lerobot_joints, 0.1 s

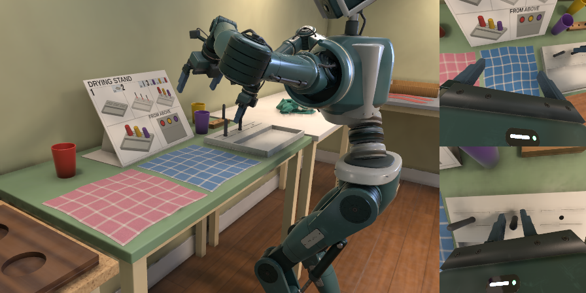R joints 110 33 -125 113 -104 55 74, 474 -126 75, 33 5 -94, 17 -99 1, 32. L joints 151 81 -130 135 -89 69 35, 401 268 263, 55 -20 -81, -34 -94 -1, 110. Torso joints 354. Base. Camera -258 1165 436, 51 -80 -31, -84 -54 3
{"right_j1.pos": 109.5, "right_j2.pos": 33.2, "right_j3.pos": -124.7, "right_j4.pos": 112.7, "right_j5.pos": -104.4, "right_j6.pos": 55.5, "right_j7.pos": 74.0, "right_grip.pos": 29, "left_j1.pos": 150.9, "left_j2.pos": 80.9, "left_j3.pos": -129.6, "left_j4.pos": 135.2, "left_j5.pos": -89.4, "left_j6.pos": 68.8, "left_j7.pos": 34.8, "left_grip.pos": 100, "t1.pos": 353.7, "forward.pos": 0.0, "left.pos": 0.0, "turn_left.pos": 0.0}

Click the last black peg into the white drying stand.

{"right_j1.pos": 111.2, "right_j2.pos": 33.1, "right_j3.pos": -122.7, "right_j4.pos": 109.3, "right_j5.pos": -99.3, "right_j6.pos": 56.9, "right_j7.pos": 68.7, "right_grip.pos": 29, "left_j1.pos": 150.9, "left_j2.pos": 80.9, "left_j3.pos": -129.6, "left_j4.pos": 135.2, "left_j5.pos": -89.4, "left_j6.pos": 68.8, "left_j7.pos": 34.9, "left_grip.pos": 100, "t1.pos": 353.7, "forward.pos": -0.1, "left.pos": -0.1, "turn_left.pos": 0.0}
